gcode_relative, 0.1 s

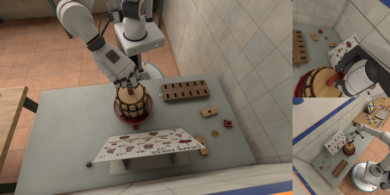R 527 -202 307, -2 7 -100, 88 48 2, 18, tips 21 45 176, 34 85 177, 8 84 178, -14 61 79, -31 59 72. Base. Camera 883 -268 806, -44 19 -88, 39 92 0

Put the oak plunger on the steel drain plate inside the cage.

G91 G1 X-0.4 Y0.3 Z-19.0 A0.0 B0.0 C0.0 S3.0
